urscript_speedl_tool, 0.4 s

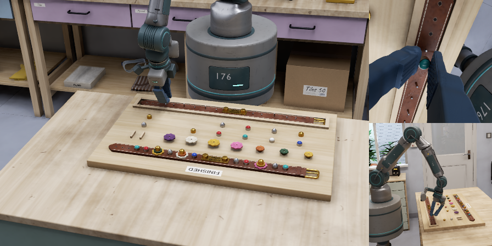R -88 821 1544, 8 95 31, 25 -32 91, 14. Camera 888, -2 51 86, 100 3 0

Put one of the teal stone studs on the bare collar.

speedl(in_tool([0.015, 0.011, 0.040, 0.00, 0.00, 0.00]), a=5)
rq_move(220)
